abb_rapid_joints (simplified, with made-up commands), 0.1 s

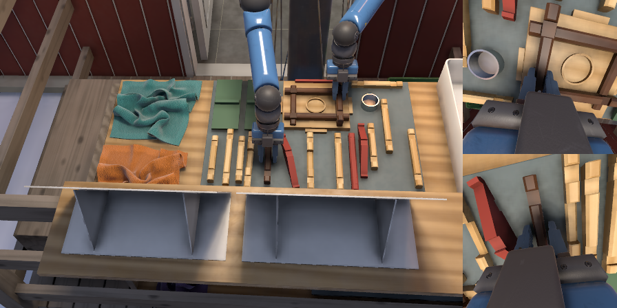R joints -9 23 53 -3 -61 10, 604 -142 38, 26 0 -97, -1 -100 0, 32. L joints -30 -14 102 -8 -75 31, 369 86 65, 27 0 -96, 0 -100 0, 19. Torso joints 845. Base. Camera 1501 -99 1366, -56 -10 -82, -7 99 -7
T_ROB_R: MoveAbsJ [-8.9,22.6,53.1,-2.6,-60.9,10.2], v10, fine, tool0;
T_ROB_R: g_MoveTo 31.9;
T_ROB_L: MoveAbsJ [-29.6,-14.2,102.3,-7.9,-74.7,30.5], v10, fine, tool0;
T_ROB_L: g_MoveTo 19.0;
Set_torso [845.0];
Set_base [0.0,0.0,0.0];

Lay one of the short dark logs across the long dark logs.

T_ROB_R: MoveAbsJ [-8.9,22.9,52.1,-2.6,-60.2,10.3], v40, fine, tool0;
T_ROB_R: g_MoveTo 0.0;
T_ROB_L: MoveAbsJ [-29.5,-14.1,102.0,-7.8,-74.5,30.5], v20, fine, tool0;
T_ROB_L: g_MoveTo 34.0;
